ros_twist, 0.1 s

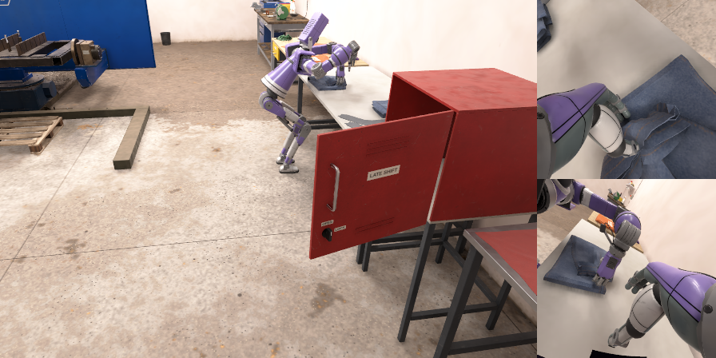R 385 -390 1035, 6 16 -99, 34 92 17, 83, tips 15 -3 124, 21 95 125, 4 96 125, -13 96 122. L 379 -141 861, 0 47 -88, 0 88 47, 44, tips 15 -17 124, 21 -76 125, 4 -77 125, -12 -77 122. Base. Camera -648 -3227 1742, 12 86 -50, 99 -14 0

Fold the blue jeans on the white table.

right_twist: {linear: {x: 0.000, y: 0.000, z: 0.000}, angular: {x: 0.00, y: 0.00, z: 0.00}}
right_gripper: {position: 0.083}
right_thumb: {thumb_x: 0.000, thumb_y: 0.000, thumb_z: 0.000}
right_index: {index_x: 0.000, index_y: 0.000, index_z: 0.000}
right_middle: {middle_x: 0.000, middle_y: 0.000, middle_z: 0.000}
right_ring: {ring_x: 0.000, ring_y: 0.000, ring_z: 0.000}
left_twist: {linear: {x: -0.009, y: 0.010, z: 0.010}, angular: {x: 0.00, y: 0.00, z: 0.00}}
left_gripper: {position: 0.052}
left_thumb: {thumb_x: -0.008, thumb_y: 0.026, thumb_z: 0.000}
left_index: {index_x: 0.000, index_y: -0.035, index_z: 0.000}
left_middle: {middle_x: 0.000, middle_y: -0.035, middle_z: 0.000}
left_ring: {ring_x: 0.000, ring_y: -0.035, ring_z: 0.000}
cmd_vel: {linear: {x: 0.000, y: 0.000}, angular: {z: 0.00}}
